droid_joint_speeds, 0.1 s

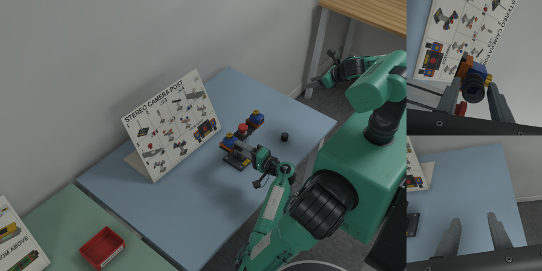R joints 75 101 -92 134 44 -37 -129, 477 -452 257, 74 7 -67, 8 -100 -1, 40. L joints 17 11 -68 109 -65 -74 -3, 521 -37 175, 100 1 0, 0 22 98, 40. Torso joints 718. Base. Camera -154 943 1444, 46 -53 -71, -75 -66 0

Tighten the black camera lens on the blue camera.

[0.00, -0.01, -0.01, 0.00, -0.02, 0.00, 0.01, 0.64, -0.24, -0.09, 0.24, -0.01, -0.17, 0.27, 1.98, 0.63, 0.004, 0.000, 0.000, 0.00]
